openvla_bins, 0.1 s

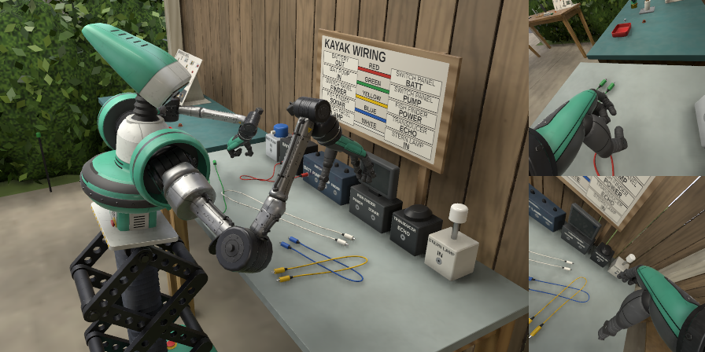R 185 10 1130, 1 91 42, 88 -21 43, 96, tips 15 -12 123, 21 106 124, 4 106 125, -13 107 122, -28 104 102. L -87 -80 1938, 24 72 65, 90 8 -43, 13, tips 17 -27 106, 17 -67 108, 6 -43 74, -10 -40 66, -22 -39 59. Base. Camera 805, -1 -91 -42

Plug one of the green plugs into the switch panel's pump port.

128 128 128 128 128 128 255 128 128 128 128 128 128 128 128 128 128 128 128 128 128 128 109 129 134 129 104 120 33 128 128 128 128 128 128 128 128 128 128 128 128 128 128 128 128 128 128
